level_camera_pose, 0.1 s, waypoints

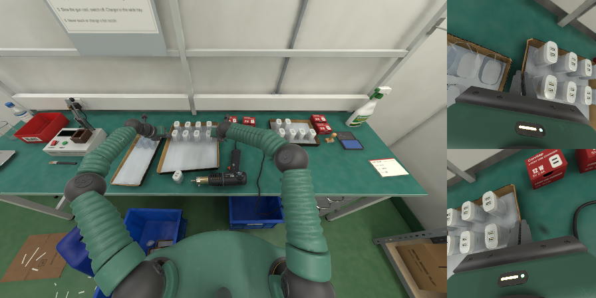R -31 674 623, -16 80 58, 98 18 3, 3. L -337 677 625, 25 81 53, 96 -27 -4, 6. Base. Head 0 52. Camera 1451, 0 79 61, 100 0 0
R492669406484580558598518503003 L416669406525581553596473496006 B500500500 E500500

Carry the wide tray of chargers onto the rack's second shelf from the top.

R492665406484580558598517503000 L416665406524582553597475496000 E499500
